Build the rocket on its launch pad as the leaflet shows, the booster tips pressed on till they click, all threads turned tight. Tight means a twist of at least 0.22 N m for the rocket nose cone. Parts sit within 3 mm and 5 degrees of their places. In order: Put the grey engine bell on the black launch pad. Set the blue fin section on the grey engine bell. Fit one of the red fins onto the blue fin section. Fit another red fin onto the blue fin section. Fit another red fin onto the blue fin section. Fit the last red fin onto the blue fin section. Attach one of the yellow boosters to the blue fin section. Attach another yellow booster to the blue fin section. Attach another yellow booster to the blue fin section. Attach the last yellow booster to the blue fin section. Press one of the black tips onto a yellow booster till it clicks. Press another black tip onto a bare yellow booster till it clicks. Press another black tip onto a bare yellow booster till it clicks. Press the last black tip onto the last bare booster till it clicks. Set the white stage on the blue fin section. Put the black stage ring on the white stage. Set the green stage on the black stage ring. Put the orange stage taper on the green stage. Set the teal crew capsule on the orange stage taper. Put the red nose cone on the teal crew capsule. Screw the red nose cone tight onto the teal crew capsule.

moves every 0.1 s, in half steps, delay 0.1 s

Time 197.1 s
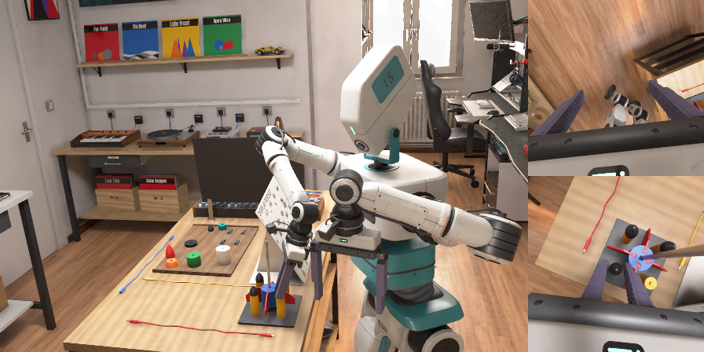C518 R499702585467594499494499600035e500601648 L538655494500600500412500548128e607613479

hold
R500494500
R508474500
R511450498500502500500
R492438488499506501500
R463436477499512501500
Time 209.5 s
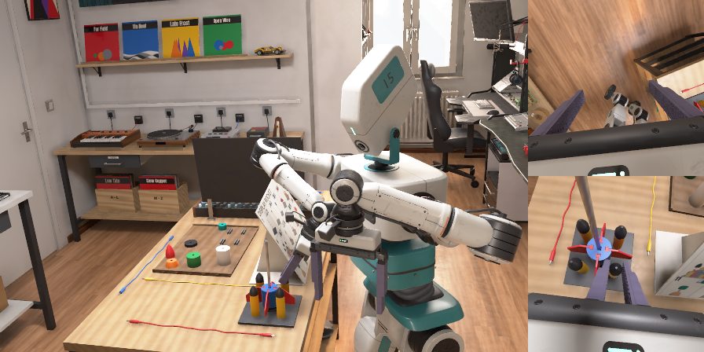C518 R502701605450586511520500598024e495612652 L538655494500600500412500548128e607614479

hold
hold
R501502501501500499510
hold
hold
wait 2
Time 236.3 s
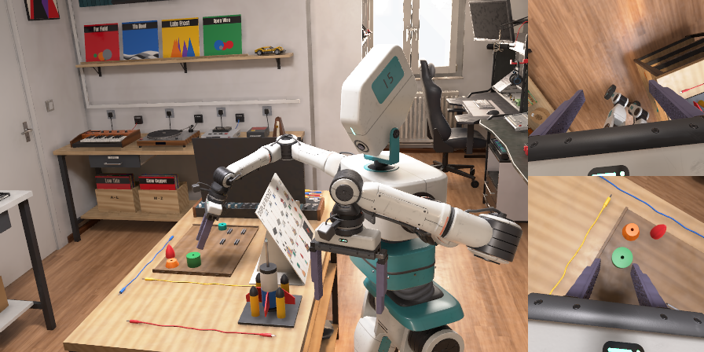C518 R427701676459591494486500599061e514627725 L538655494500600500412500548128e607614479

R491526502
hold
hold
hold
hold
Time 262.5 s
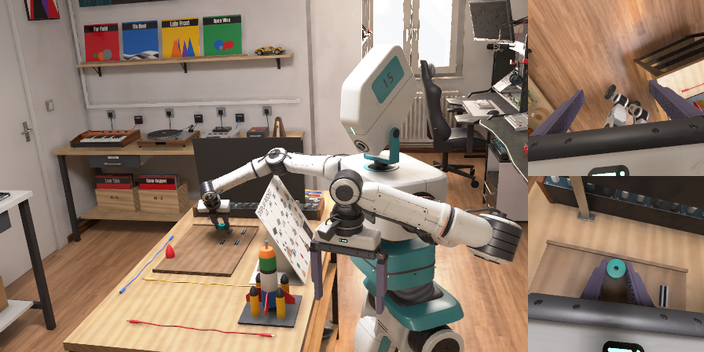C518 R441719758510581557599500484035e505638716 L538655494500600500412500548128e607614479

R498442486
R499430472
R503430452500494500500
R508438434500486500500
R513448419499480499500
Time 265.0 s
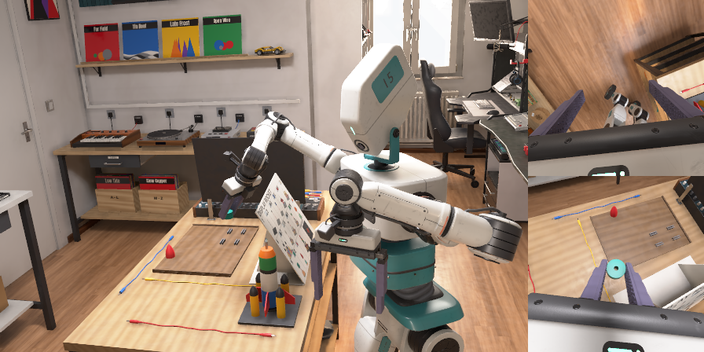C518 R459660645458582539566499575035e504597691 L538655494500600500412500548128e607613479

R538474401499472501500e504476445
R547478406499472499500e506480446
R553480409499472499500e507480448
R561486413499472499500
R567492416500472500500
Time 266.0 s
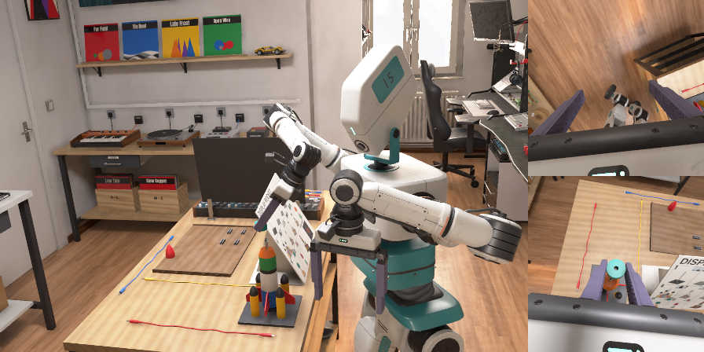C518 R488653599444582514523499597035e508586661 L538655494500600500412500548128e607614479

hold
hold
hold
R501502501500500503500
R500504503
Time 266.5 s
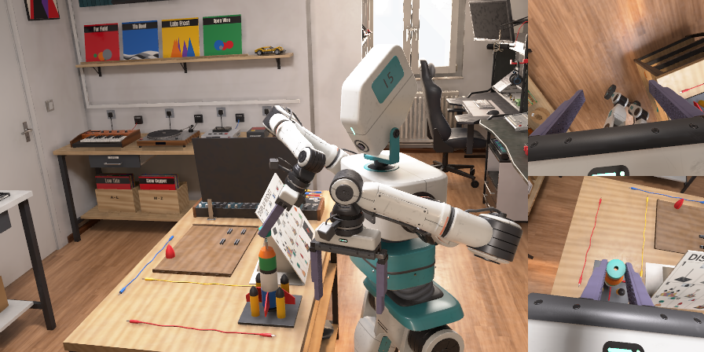C518 R490656597445582512520499598035e507587660 L538655494500600500412500548128e607614479

R500510503
R500516500501500501500
R500518500
R500522500
R500532500
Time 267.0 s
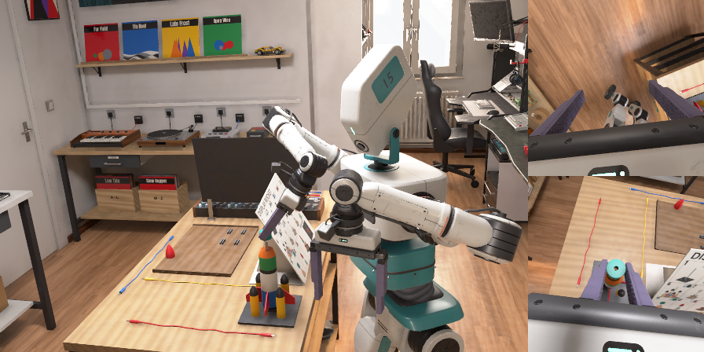C518 R490659597443581513520499598035e507588659 L538655494500600500412500548128e607614479

R500546500
R500534500
R500520500
R500510500
hold
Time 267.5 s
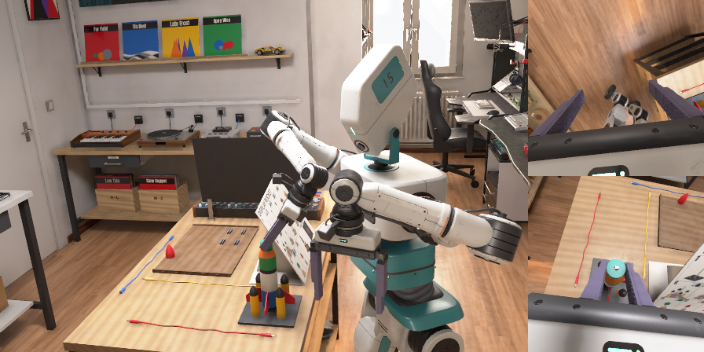C518 R490667597443581513520499598035e505591657 L538655494500600500412500548128e607614479

hold
R500502500500500500510
hold
hold
hold
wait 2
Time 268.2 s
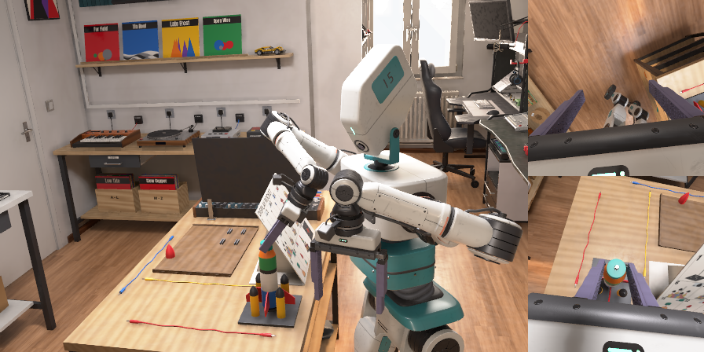C518 R490668597443581512520499598045e505591657 L538655494500600500412500548128e607614479

R507488499e508488500
R523466496
R518446505500502500500
R496434528
R466442552500504497500
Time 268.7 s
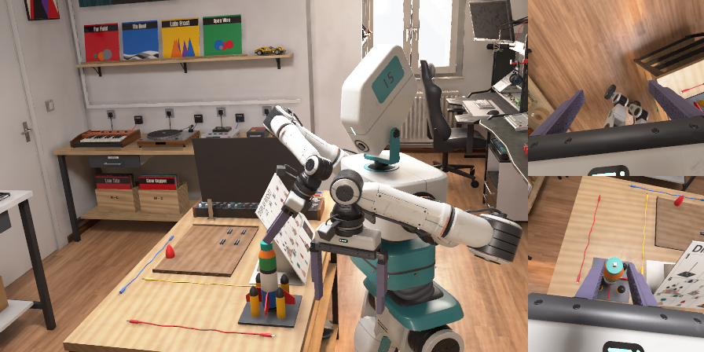C518 R493659598443581513521499598045e508587657 L538655494500600501412500548128e607614479

R441462569499504496500
R425480575500506497500
R422496578501506499500
R422508575500506500500
R424520577499504499500e496532576
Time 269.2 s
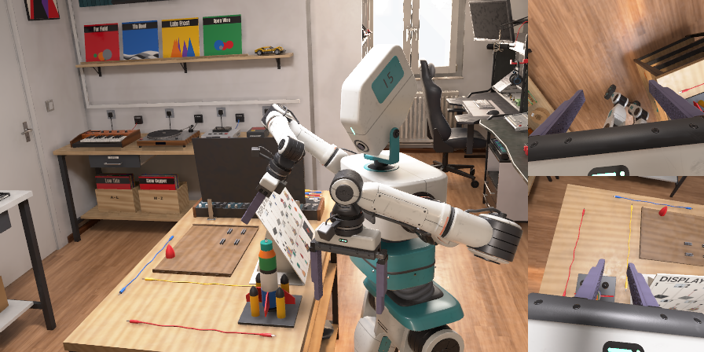C518 R476652617446583515525499597045e506590680 L538655494500600501412500548128e607614479

R425530575500504497500e499534571
R428540573500506500500
R430546571500506500500
R431548570500504500500
R431550570499504499500
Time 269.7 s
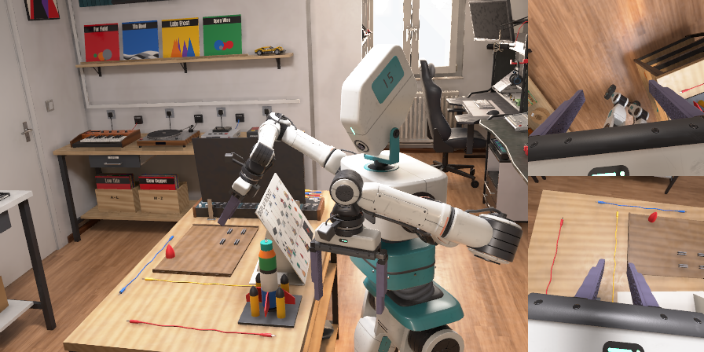C518 R456662638448584517530499595045e505600699 L538655494500600501412500548128e607614479

R431550570499504499500
R430548568500504500500e507530534
R430548568500504500500
R431548570500506500500
R431550570499506499500
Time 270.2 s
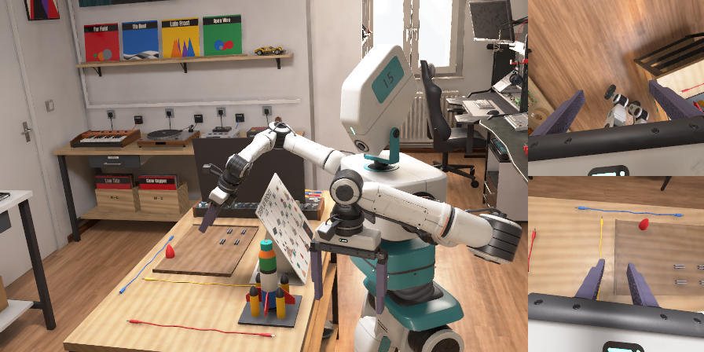C518 R437676657451585518533499594045e506611710 L538655494500600501412500548128e607614479

R430550568499504499500
R431548567500504500500
R442542558500504500500
R455530543
R470518527
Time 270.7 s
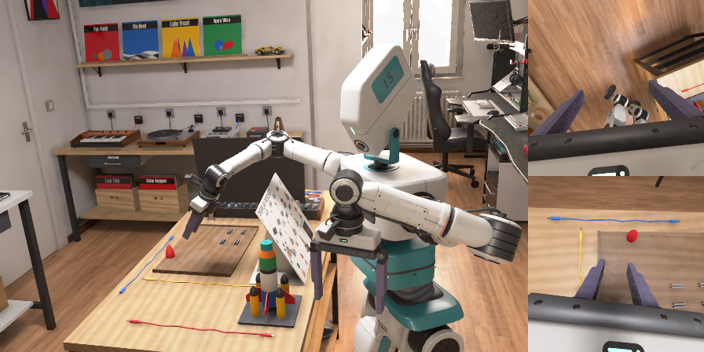C518 R419689675453586520538499593045e505619713 L538655494500600500412500548128e607614479

R488506511
hold
hold
hold
Re499484493
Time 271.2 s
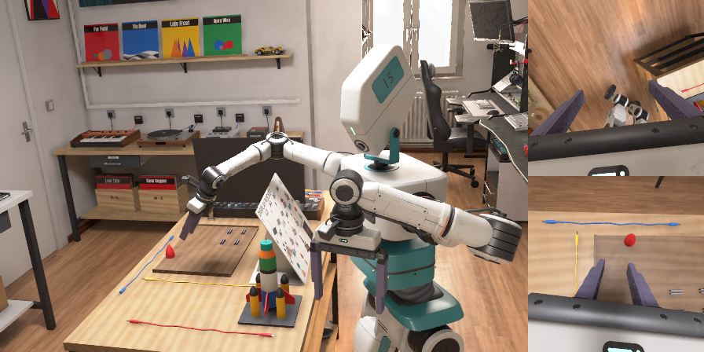C518 R417690677453586520537499593045e505621713 L538655494500600500412500548128e607614479

R499500499e501470489
Re501466486
Re502464485
Re501466483
Re501464480
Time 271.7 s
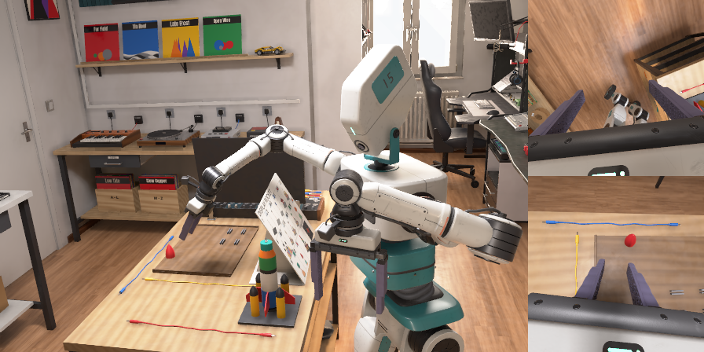C518 R417691677452586520537499593045e505614710 L538655494500600500412500548128e607614479

Re501466480
hold
hold
hold
R485510516499502499500e494522505
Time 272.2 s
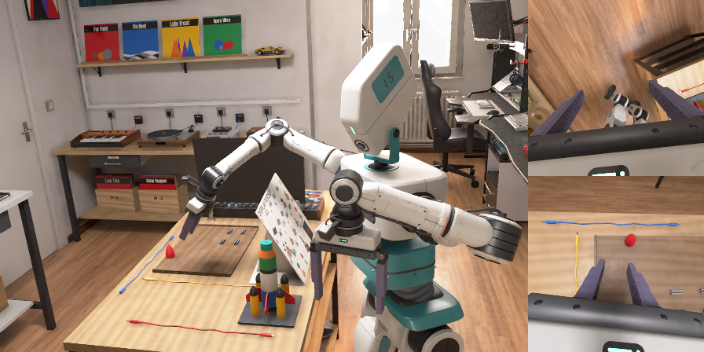C518 R417691677453586520537499593045e505608707 L538655494500600500412500548128e607613479

R467522532e488544511
R453538550499504499500e484560509
R442544558500504500500e480568502
R442550558500504500500e478570493
R448554552e477558483
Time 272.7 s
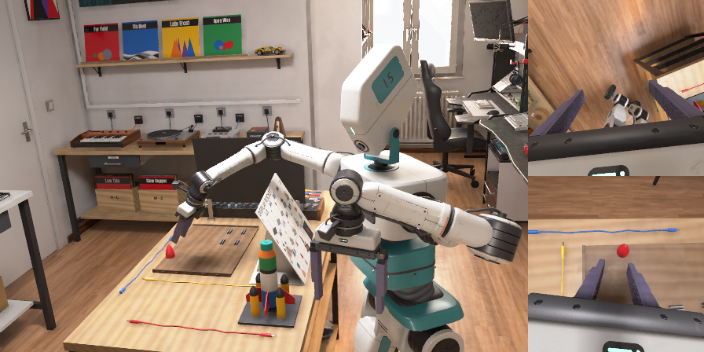C518 R406699688455587521540499592045e502620708 L538655494500600500412500548128e607614479

R464554535500502500500
R477544516
R490524504
hold
R500500500
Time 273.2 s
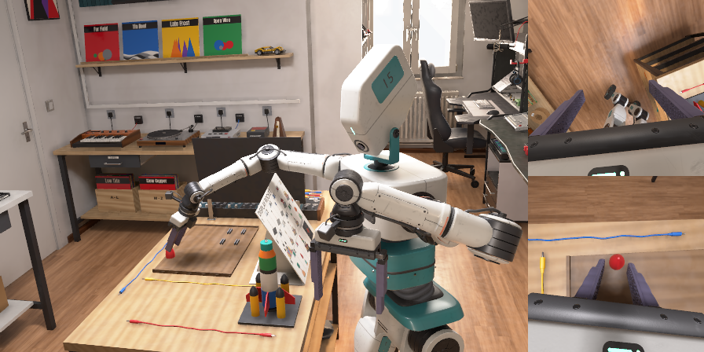C518 R399710695456587521542499591045e497630703 L538655494500600500412500548128e607614479

hold
R497502500
R491516505
R485528508
R482532510
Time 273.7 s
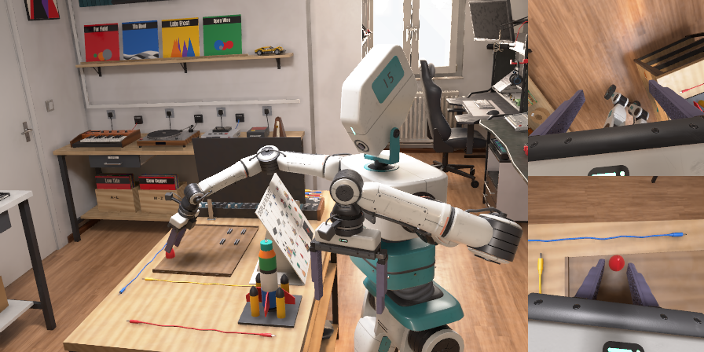C518 R397712696455587521541499591045e497631702 L538655494500600500412500548128e607614479

R484532512
R488526508
R491518505
R493508501
R499504501
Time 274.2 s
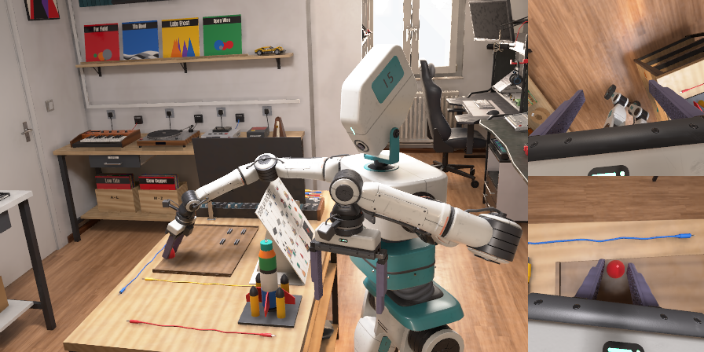C518 R394719698455587521541499591045e495637698 L538655494500600500412500548128e607614479

hold
R501500501500500500460
R500500500500500500460
R500500500500500500460
hold
R500500500500500500461
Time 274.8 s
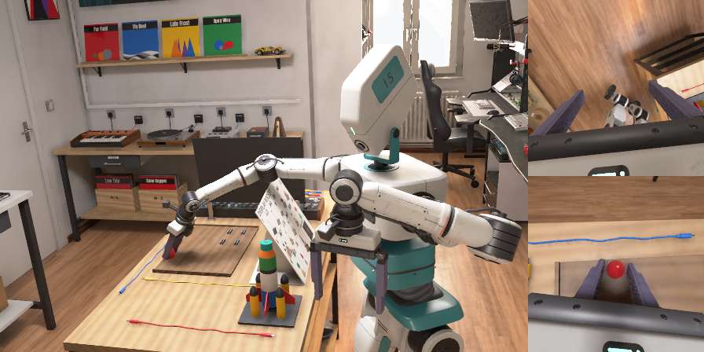C518 R394719698455587521541499591039e494638697 L538655494500600500412500548128e607614479

hold
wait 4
R500482500
R503462497
R512440495
R522428486500498500500
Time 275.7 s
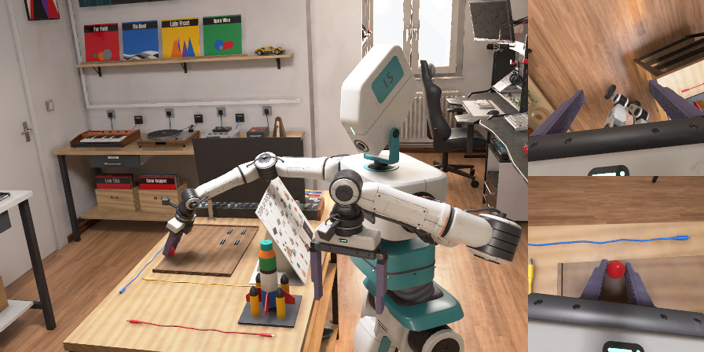C518 R394715698455587521541499591035e495636699 L538655494500600500412500548128e607614479

R537428469500492500500
R551438452499488499500
R560450438499484499500
R568458429500480497500
R571464423500478497500e524472527
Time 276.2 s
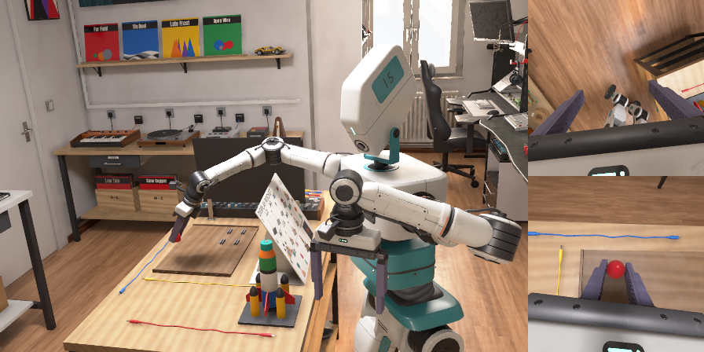C518 R405698687453587517533500594035e502624710 L538655494500600501412500548128e607614479

R571464423499478499500e523474522
R571464423499478499500e519480518
R571464423500478497500e516480512
R569464424500478497500
R571464423499478499500
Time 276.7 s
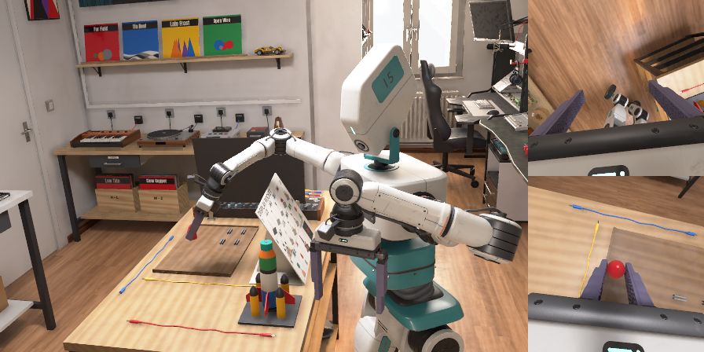C518 R424687667450587507513499599035e508618716 L538655494500600500412500548128e607614479

R571464423499478499500
R571464423500478497500
R569464422500478497500e498472486
R569462422499478499500e498470483
R571462423499478499500e497472479
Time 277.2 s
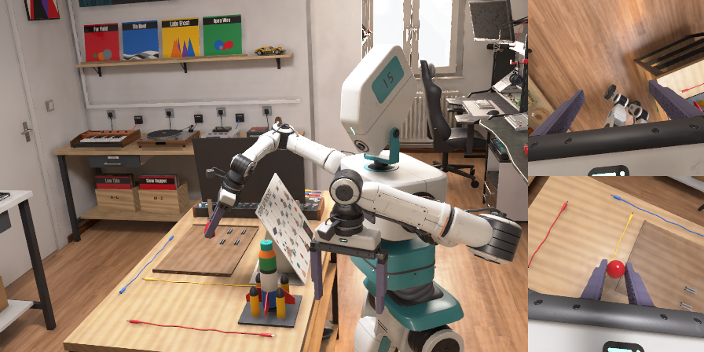C518 R443677646450587497493499600035e509612715 L538655494500600500412500548128e607613479

R572464425500478500500e496472474
R572464425500478500500e495468470
R571462423500478497500e493466466
R571462423500476497500e492466461
R571464423499476499500e495466459
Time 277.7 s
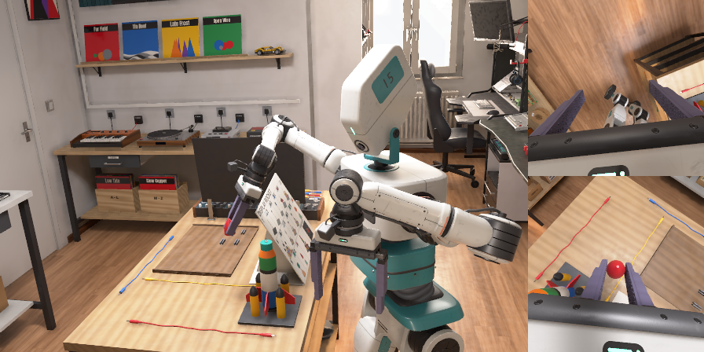C518 R463666625452587487472499596035e508604708 L538655494500600500412500548128e607614479

R572464425499478499500
R571462426499478499500
R569462427500478500500
R566470430500480500500
R553492445499484499500
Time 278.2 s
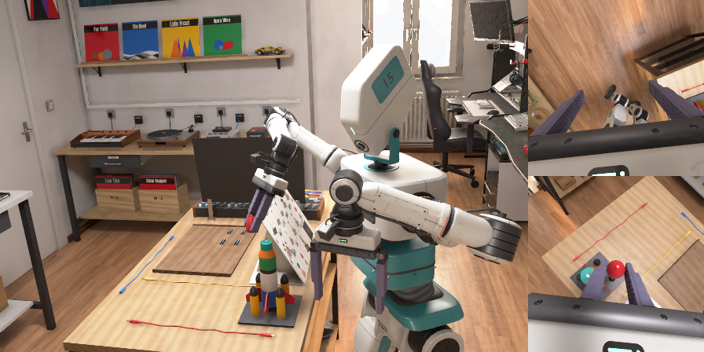C518 R482656604456587477453499588035e507594695 L538655494500600500412500548128e607614479

R533512465499490499500e499490474
R515514484499494499500
hold
hold
R500500500
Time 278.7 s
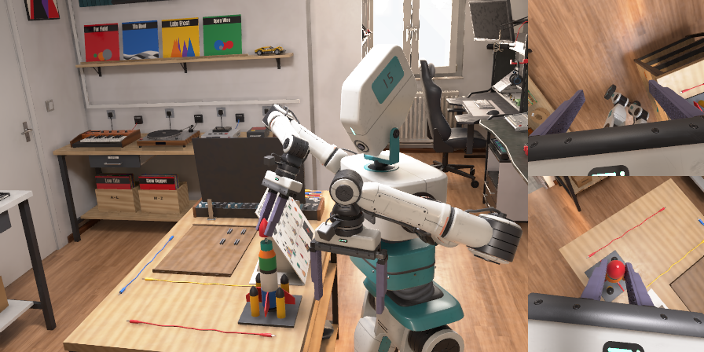C518 R491656596459587473445500584035e507591688 L538655494500600500412500548128e607614479

hold
R501504501
R503508503499500501500
R503514503
R501518501
R500520500
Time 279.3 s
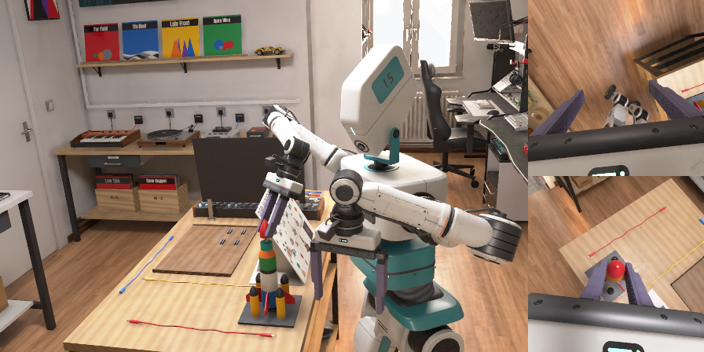C518 R491658596458587473445500584035e506592688 L538655494500600500412500548128e607614479

R500518500
R500512500
hold
hold
R500504500500516500500
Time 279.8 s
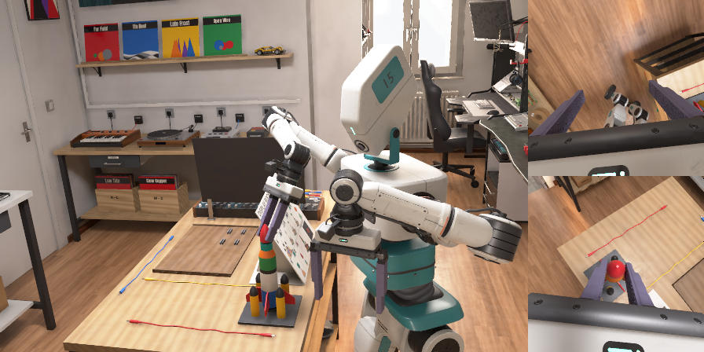C518 R491661596458587473445500584035e505593688 L538655494500600500412500548128e607614479

R500502500500530500500
R500502500500536500500
R501502499500536500500
R501502499500536500500
R501502499500536500500e514476453
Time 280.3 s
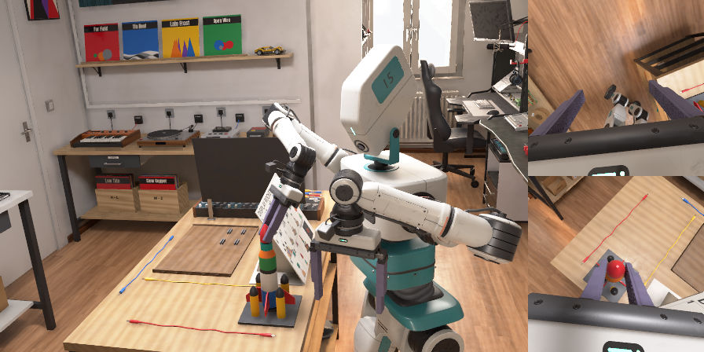C518 R491661597452587486471500596035e507588679 L538655494500600500412500548128e607614479

R501502499500536500500
R503502497500536500500
R503502497500536500500
R503502497500534500500
R503502497500534500500
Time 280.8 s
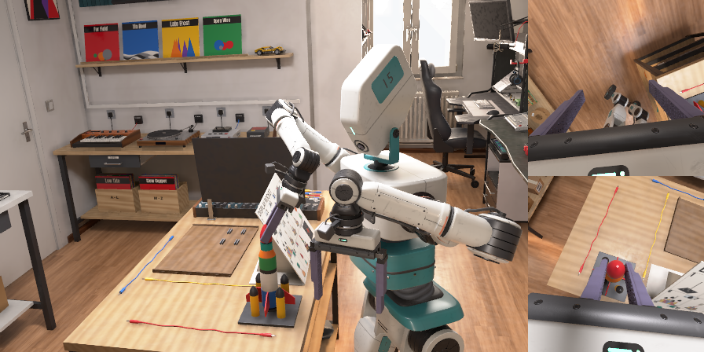C518 R491661597450587503505500600035e510584667 L538655494500600500412500548128e607614479

R504502496500536500500
R504502496500536500500
R503502495501536499500
R503502495501534499500
R503502495500534500500
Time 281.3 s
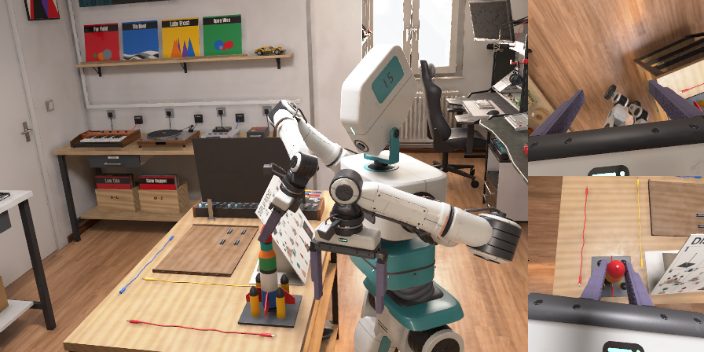C518 R491661597454586520538500592035e512583657 L538655494500600500412500548128e607614479

R504502496500536500500
R505502493501536499500
R505502493501534499500
R505502493500534500500
R505502493500536500500
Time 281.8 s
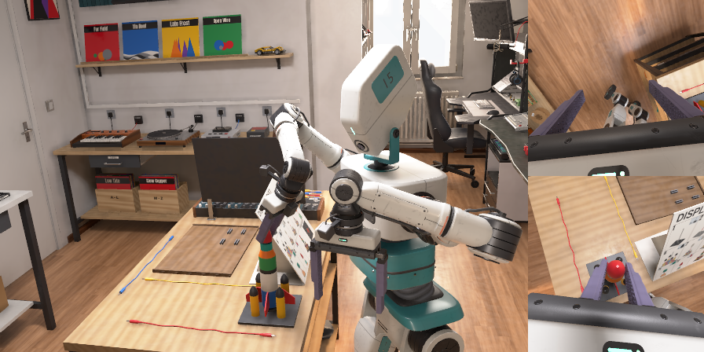C518 R491661598463586534567499575035e513584648 L538655494500600500412500548128e607614479

R505502493500534500511
R503502492500520500500
hold
hold
R500500500
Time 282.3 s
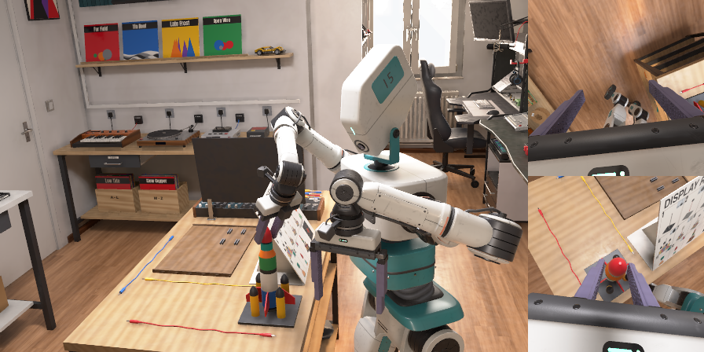C518 R491661597470586541580499560046e514586642 L538655494500600500412500547128e607614479

hold
hold
hold
R500500500495500494500
R500502500488500489500
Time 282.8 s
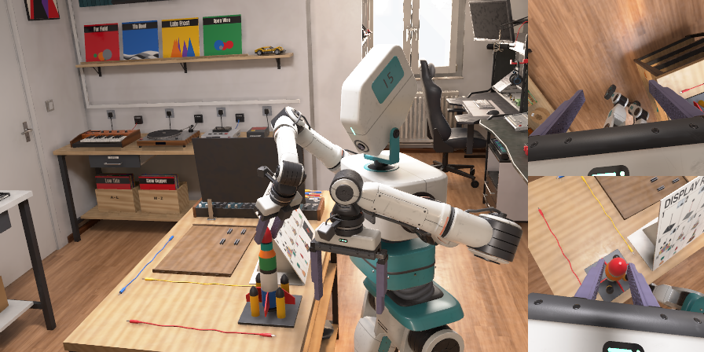C518 R491661597470586540580499561046e514586643 L538655494500600500412500548128e607614479

R500504500482500486500
R500504500479500486500
R501502499478500485500
R501502499478500482500
R500502500480502483500
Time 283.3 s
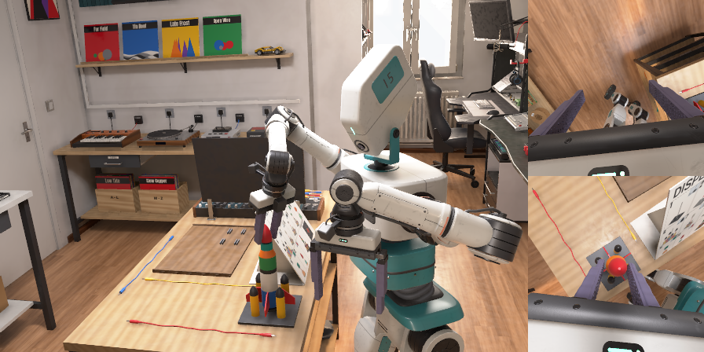C518 R492662597482595524579500561046e509587653 L538655494500600501412500548128e607614479

R500502500480502483500
R501502499480500483500
R501502499480500483500
R500500497484500488500
R500500497486500491500
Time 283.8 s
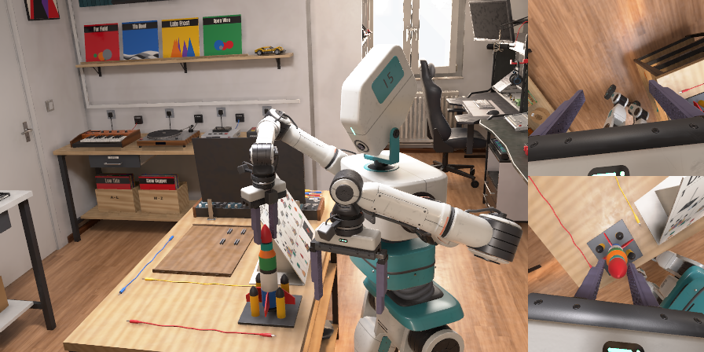C518 R492662596498600505580499560046e504591666 L538655494500600501412500548128e607614479

R500500500
hold
hold
R500500500500456500500e496506501
R500500500499410499500
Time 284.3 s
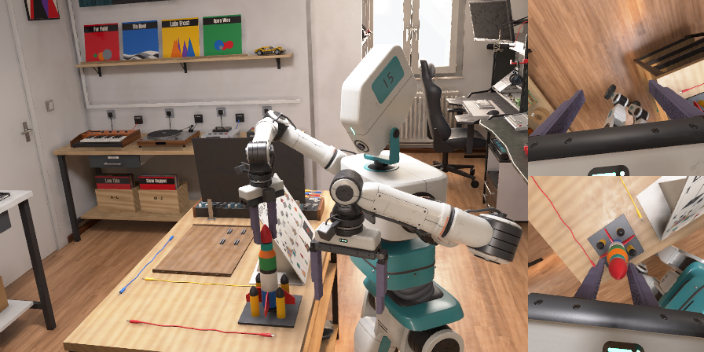C518 R492662596500600501577499564046e502593670 L538655494500600500412500548128e607614479

R500500500499396499500
R500500500500396500500
R500500500500394500500
R500502500500394500500
R500502500500394500500e490518501
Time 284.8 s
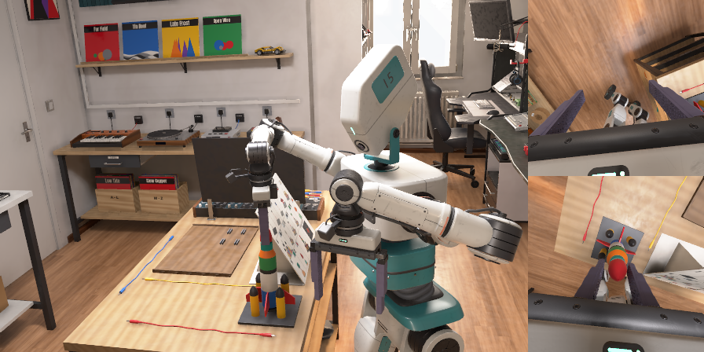C518 R492662596501600501489499599046e498599671 L538655494500600500412500548128e607614479

R500500500499394499500
R500500500499394499500
R500500500500394500500
R500500500500394500500
R500500500499394499500
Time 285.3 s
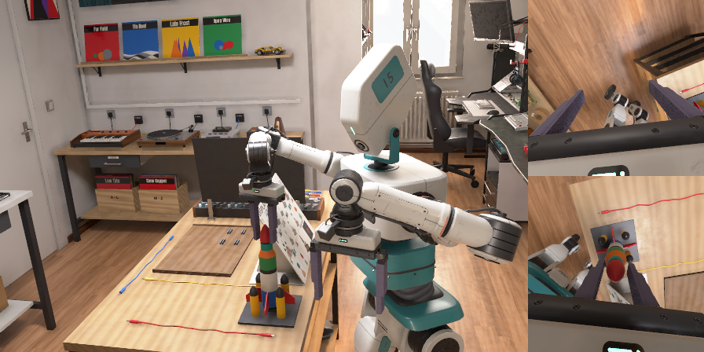C518 R492662596500600501410500544046e495605670 L538655494500600500412500548128e607613479

R500500500499396499500
R500500500500396500500e495514497
R500500500500394500500
R500500500500394500500
R500502500499394499500e501498501
